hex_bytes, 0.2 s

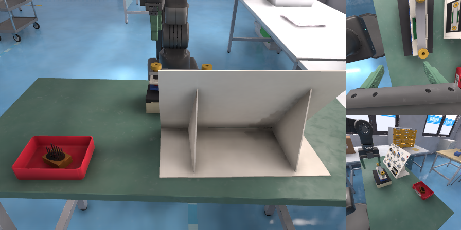R -48 256 812, 1 100 -1, -5 -1 -100, 90. Base. Camera 485, 1 58 81, 100 -1 0

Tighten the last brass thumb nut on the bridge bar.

7FF7D87F57FE8007C02F1800800800
